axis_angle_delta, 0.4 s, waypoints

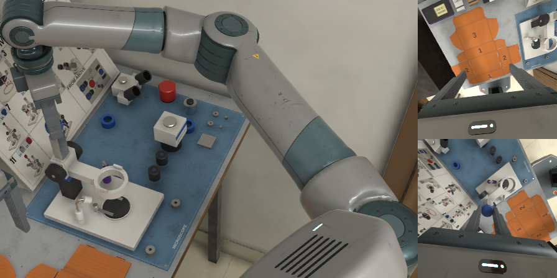R 725 -252 1046, 0 0 -100, -82 57 0, 32. L 589 32 1092, 0 0 -100, 0 -100 0, 128. Base. Camera 31 258 1969, 35 -54 -77, -84 -55 0

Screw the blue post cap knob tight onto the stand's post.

right position: 0.0 0.1 0.1; rotation: 0.56 0.83 0.01 0.1; gripper: 4.5
left position: 0.0 0.0 0.0
